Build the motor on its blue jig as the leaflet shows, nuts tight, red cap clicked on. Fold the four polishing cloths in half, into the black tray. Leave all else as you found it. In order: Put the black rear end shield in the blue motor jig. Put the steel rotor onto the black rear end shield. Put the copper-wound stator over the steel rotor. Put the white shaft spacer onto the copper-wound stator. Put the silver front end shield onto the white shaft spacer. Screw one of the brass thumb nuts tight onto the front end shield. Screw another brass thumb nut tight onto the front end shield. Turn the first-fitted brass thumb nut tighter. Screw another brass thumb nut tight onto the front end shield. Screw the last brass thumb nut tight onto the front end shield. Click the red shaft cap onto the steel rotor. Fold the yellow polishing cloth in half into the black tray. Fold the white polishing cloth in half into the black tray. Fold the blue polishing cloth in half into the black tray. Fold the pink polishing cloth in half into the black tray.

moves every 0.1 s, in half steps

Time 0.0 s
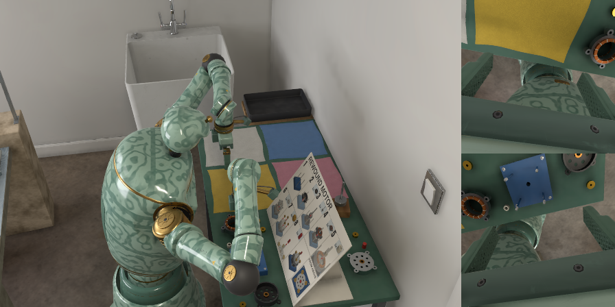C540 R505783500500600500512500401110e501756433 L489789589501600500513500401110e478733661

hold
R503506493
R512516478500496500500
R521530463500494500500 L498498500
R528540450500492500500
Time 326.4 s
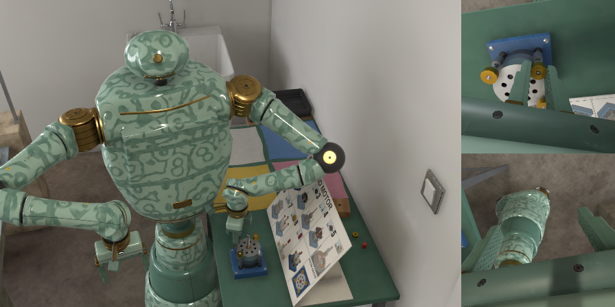C540 R424771446500600500406500467097e353700450 L499813511500600500527500596019e566733520

L498500500498580500500
L498500500500580502500
L498500502500580502500
L498500502498578502500
L498500502498578500500
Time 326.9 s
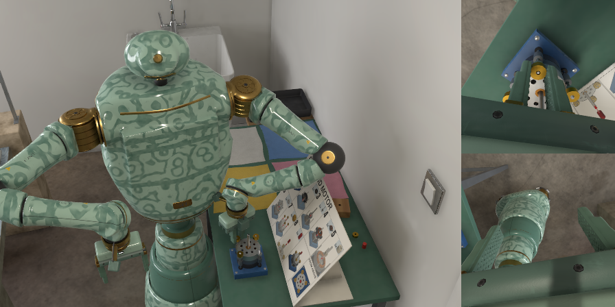C540 R424771446500600500406500467097e353700450 L499813511500600500585500553019e565729515

L498500502500580500500
L498500502500580502500
L498500502500578502500
L498500502500578502500
L498500502500578502500
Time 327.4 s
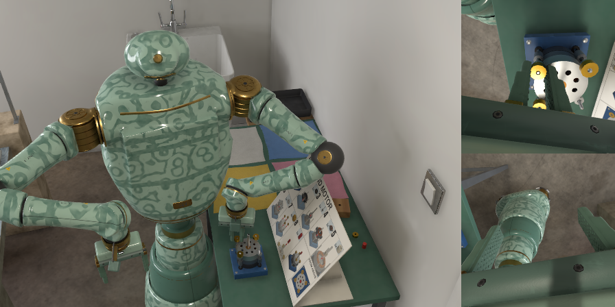C540 R424771446500600500406500467097e353700450 L499813511500600500598500482019e562724510

L498500502500578502500
L498500502500580500500
L498500502500580500500
L500500502500578502500
L500500502500578502500
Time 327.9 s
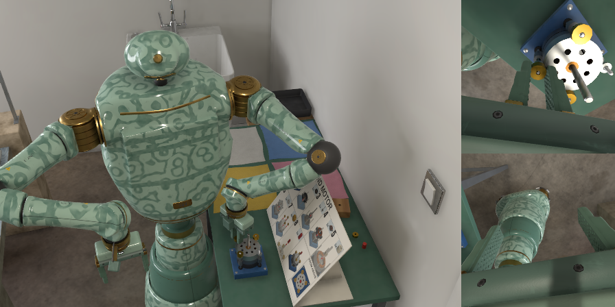C540 R424771446500600500406500467097e353700450 L498813511500600500561500421019e558718503

L500500502500580502500
L498500502500578500500
L498500502500578500500
L498500502500574500500
L498500502500548502500
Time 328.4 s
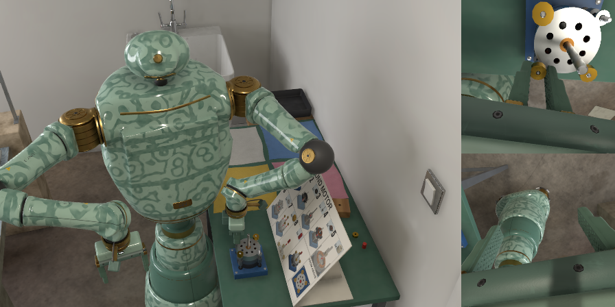C540 R424771446500600500406500467097e353700450 L498813511500600500493500400019e551712496

hold
hold
hold
L500500502500500500512
hold
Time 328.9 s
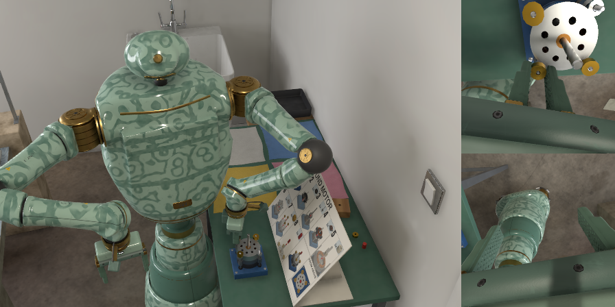C540 R424771446500600500406500467097e353700450 L498813511500600500485500401021e551711496

hold
hold
hold
hold
L500498500500472500500
L500498500500426500500
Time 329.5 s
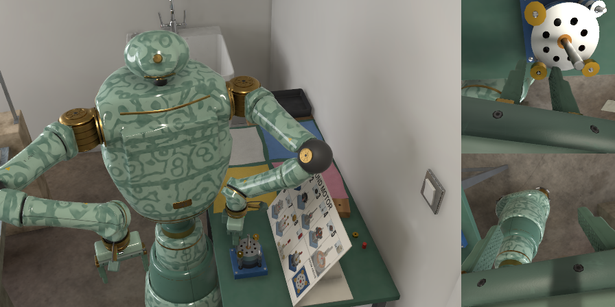C540 R424771446500600500406500467097e353700450 L498813511500600500493500400031e552711496

L502500500500392500500
L502500502500380498500
L500500502500380498500
L498500502500380500500
L500500500500380500500
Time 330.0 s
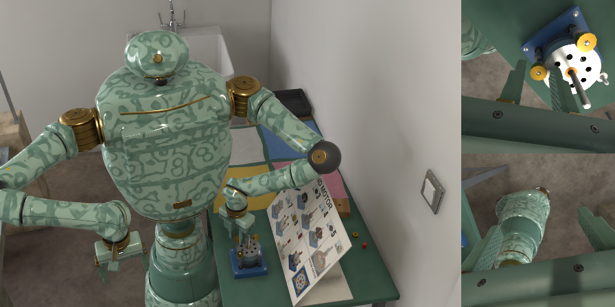C540 R424771446500600500406500467097e353700450 L498813511500600500584500445031e560720506

L500500500500380500500
L500500500500378498500
L500500500502380498500
L500498500500380500500
L500498500500380500500
